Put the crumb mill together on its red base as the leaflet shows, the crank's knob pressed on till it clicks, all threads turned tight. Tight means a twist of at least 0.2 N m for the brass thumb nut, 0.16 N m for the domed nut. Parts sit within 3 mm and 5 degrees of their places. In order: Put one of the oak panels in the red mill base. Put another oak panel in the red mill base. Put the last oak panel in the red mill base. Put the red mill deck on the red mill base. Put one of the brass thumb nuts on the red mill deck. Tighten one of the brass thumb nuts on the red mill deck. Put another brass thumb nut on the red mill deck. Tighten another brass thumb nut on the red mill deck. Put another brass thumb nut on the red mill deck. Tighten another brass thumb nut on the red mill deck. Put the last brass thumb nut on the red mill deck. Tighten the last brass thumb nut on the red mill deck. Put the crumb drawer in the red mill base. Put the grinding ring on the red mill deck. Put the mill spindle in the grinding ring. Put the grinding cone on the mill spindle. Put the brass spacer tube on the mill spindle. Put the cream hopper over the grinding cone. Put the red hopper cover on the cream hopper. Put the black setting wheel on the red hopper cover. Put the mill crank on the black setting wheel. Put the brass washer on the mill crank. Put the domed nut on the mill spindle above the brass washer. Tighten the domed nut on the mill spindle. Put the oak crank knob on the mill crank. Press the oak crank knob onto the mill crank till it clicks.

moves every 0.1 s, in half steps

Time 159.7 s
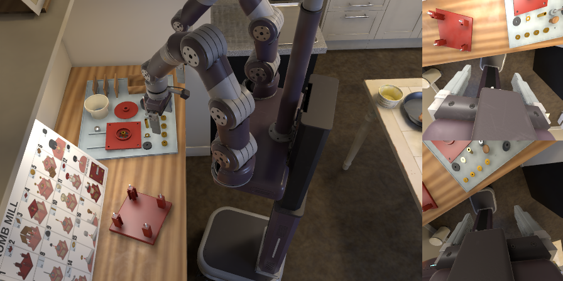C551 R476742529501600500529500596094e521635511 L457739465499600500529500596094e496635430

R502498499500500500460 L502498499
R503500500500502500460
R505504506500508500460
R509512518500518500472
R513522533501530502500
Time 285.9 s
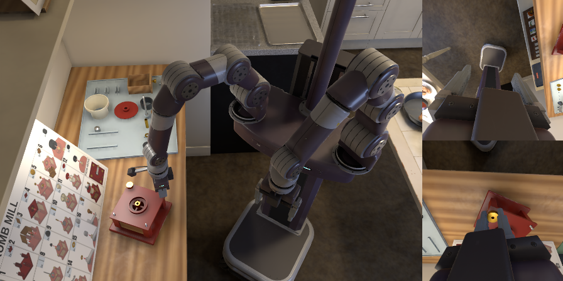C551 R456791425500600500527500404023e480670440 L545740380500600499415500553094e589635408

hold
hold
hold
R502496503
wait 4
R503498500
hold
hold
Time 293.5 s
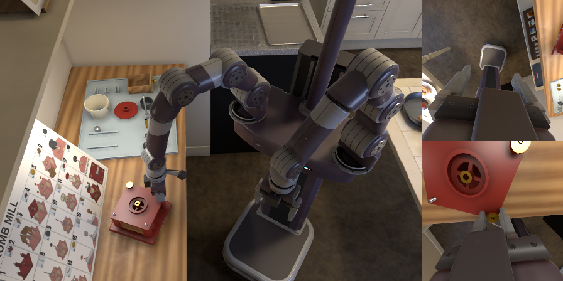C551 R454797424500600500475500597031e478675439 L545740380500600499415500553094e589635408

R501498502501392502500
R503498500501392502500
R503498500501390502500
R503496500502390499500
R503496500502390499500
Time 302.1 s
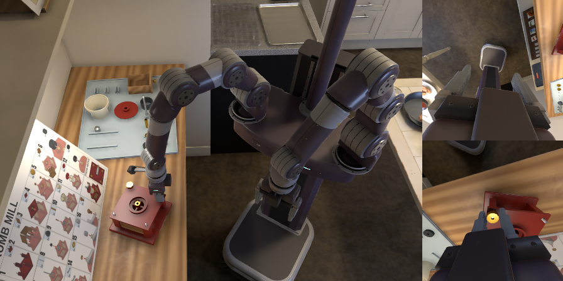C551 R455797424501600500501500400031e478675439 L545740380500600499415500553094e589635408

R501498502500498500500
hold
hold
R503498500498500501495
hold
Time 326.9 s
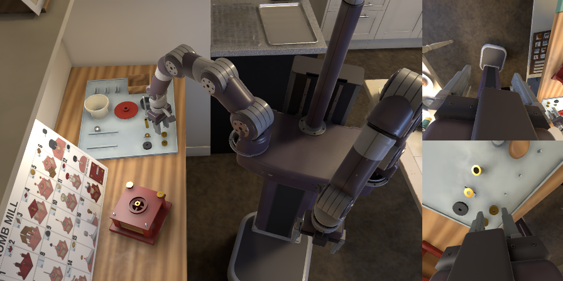C551 R447809513500600499562501578040e476693488 L569739353500600499404500529094e603635391

hold
hold
hold
hold
R502504499
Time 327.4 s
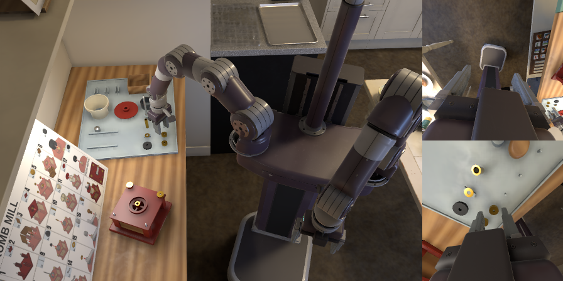C551 R447809513500600499562501578040e476693488 L569739353500600499404500529094e603635391

R503510498
R508520497
R511530494
R509532495
R504526499
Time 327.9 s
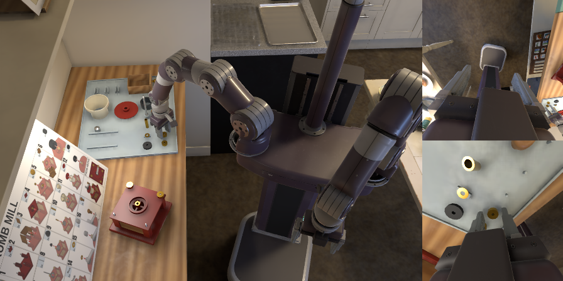C551 R449817512500600499562501578040e476698489 L569739353500600499404500529094e603635391

R502514499
R502506499
hold
R502498499
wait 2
R502498499502500499495
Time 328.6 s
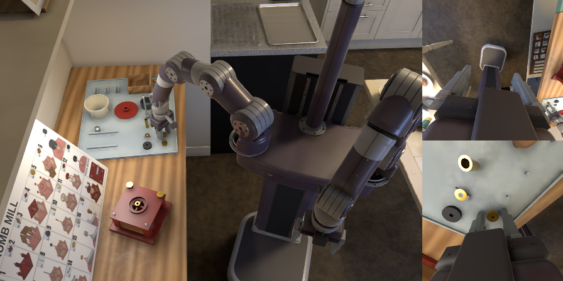C551 R449818512500600499562501578040e475701489 L569739353500600499404500529094e603635391

hold
hold
R502498499501500502495
hold
R502498499500500500495
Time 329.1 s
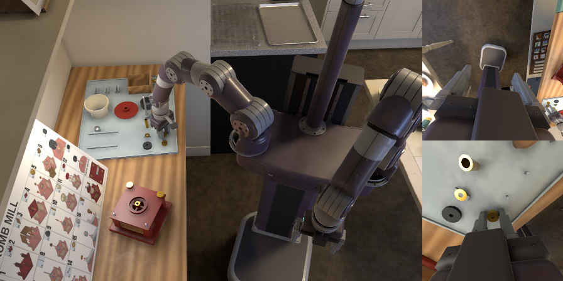C551 R449818512500600501562500578030e475700489 L569739353500600499404500529094e603635391

hold
R502498499500500500495
hold
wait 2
R502494499
R502488499
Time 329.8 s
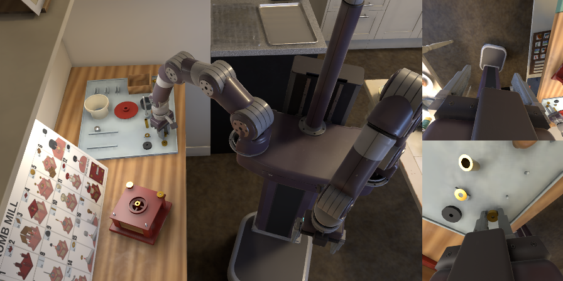C551 R449818512500600500562500578025e475700489 L569739353500600499404500529094e603635391

R502472496
R500460490500494500500
R493460468500470500500
R486466443499446498500
R481468426499430498500
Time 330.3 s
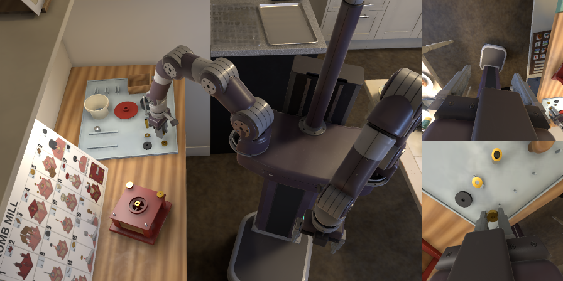C551 R447809506500600500543500590025e474691484 L569739353500600499404500528094e603635391

R477470419500420500500
R477470414500416500500
R477470412500414500500
R477470412499414498500
R477470414499414498500
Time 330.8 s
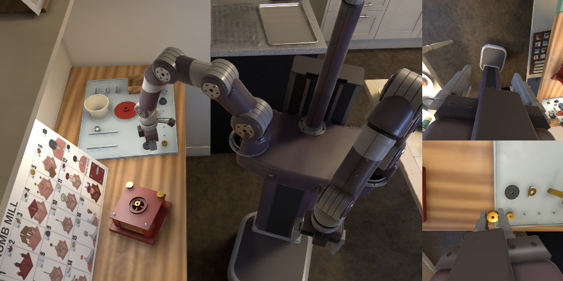C551 R440801483500600501466499594025e469682469 L569740353500600499404500529094e603635391

R477470414500414500500
R478470413498412501500
R477470414497412500500
R477468414500412500500
R477468412500412500500
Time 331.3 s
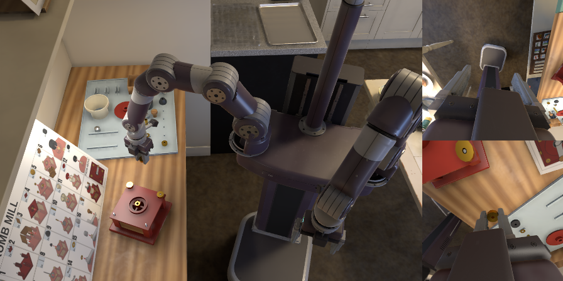C551 R433793460500600501407500538025e467675452 L569740353500600499404500528094e603635392

R477470412500414500500
R478476413499414498500
R477482414497414500500
R475488413498412501500
R477494412498412501500
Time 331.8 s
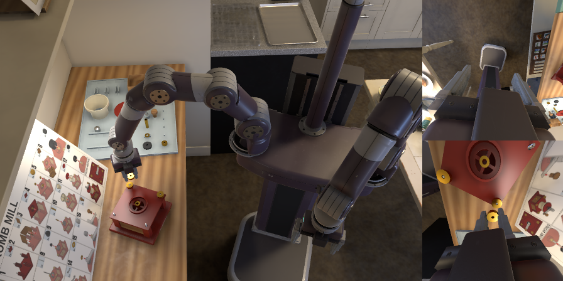C551 R426788436500600501410501457025e466673437 L569740353500600499404500529094e603635392

R477500412498414501500
R476502410498414501500
R477502414498418501500
R479504420498424501500
R483508435498438501500
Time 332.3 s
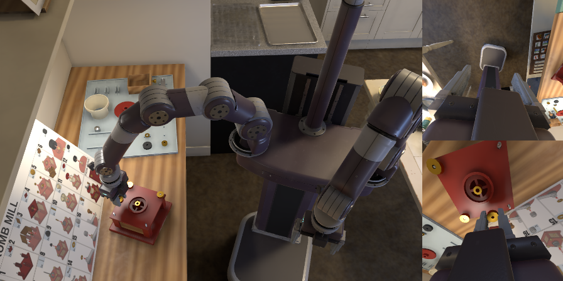C551 R420789412500600500467501406025e464678423 L569740352500600499404500529094e603635392

R488510451498452501500
R494508469498468501500
R498504484500484500500
R499500493500494500500
hold
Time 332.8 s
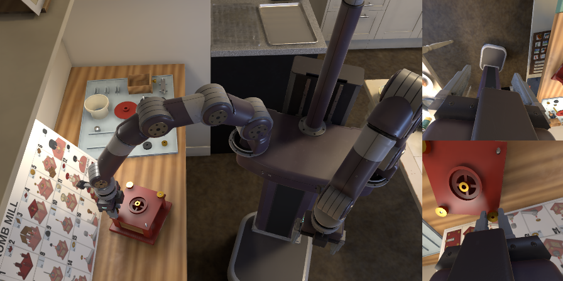C551 R417791404501600500493500400025e463683418 L569740352500600499404500529094e603635392

hold
hold
hold
hold
R504496505
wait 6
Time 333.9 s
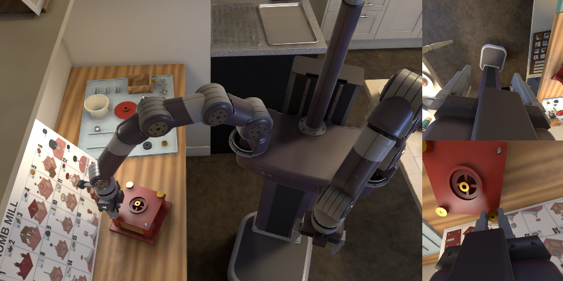C551 R417791405500600500493500400025e463682418 L569740352500600499404500529094e603635392

R501498502
R500500503
R495502504
R491504502
R493502501
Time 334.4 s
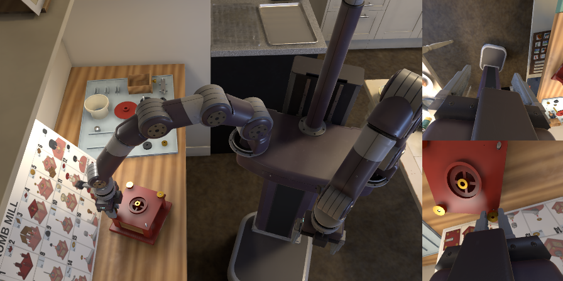C551 R416792405501600500493500400025e462684419 L569740352500600499404500529094e603635392

R497500502
R500500503
R502502503
R504506502
R503508500
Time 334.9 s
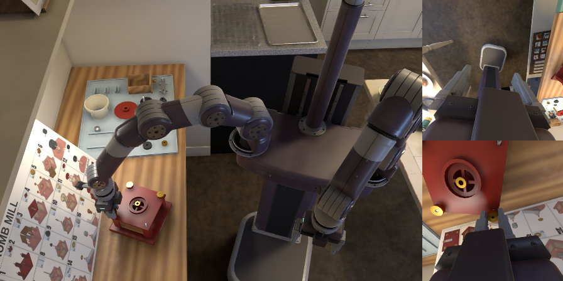C551 R415794405500600500493500400025e461686419 L569740352500600499404500528094e603635392

R503510500
R503512500
R501508502
hold
hold
